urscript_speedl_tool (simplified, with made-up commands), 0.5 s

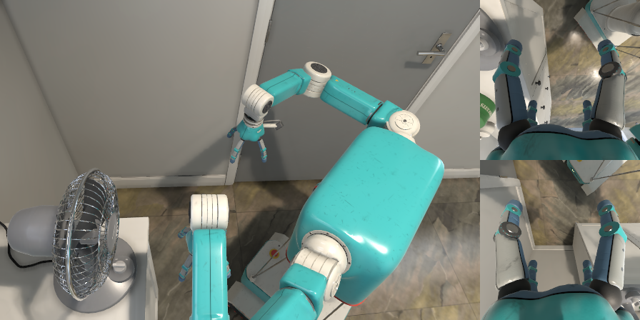R 141 892 705, 0 100 0, -62 0 -78, 126, tips 0 -73 123, 72 0 123, 0 72 123, -72 0 123. L 20 804 303, 0 100 0, 62 0 79, 126, tips 0 73 123, 73 0 123, 0 -73 123, -73 0 123. Camera 982, 11 80 59, 99 -13 0

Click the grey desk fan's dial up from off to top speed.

right: speedl(in_tool([-0.003, -0.001, 0.081, 0.00, 0.00, 0.00]), a=5)
right: rq_move(0)
right: set_thumb([0.000, 0.000, 0.000])
right: set_index([0.000, 0.000, 0.000])
right: set_middle([0.000, 0.000, 0.000])
right: set_ring([0.000, 0.000, 0.000])
left: speedl(in_tool([0.001, 0.002, 0.081, 0.00, 0.00, 0.00]), a=5)
left: rq_move(0)
left: set_thumb([0.000, 0.000, 0.000])
left: set_index([0.000, 0.000, 0.000])
left: set_middle([0.000, 0.000, 0.000])
left: set_ring([0.000, 0.000, 0.000])
